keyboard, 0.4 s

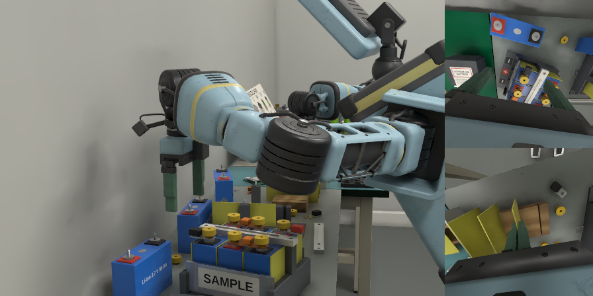R 231 415 1775, 0 100 0, -21 0 -98, 1. L -75 307 1137, 0 100 0, 37 0 93, 110. Base. Camera 511, 0 18 98, 100 2 0

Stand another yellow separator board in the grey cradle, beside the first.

R> r16 z2
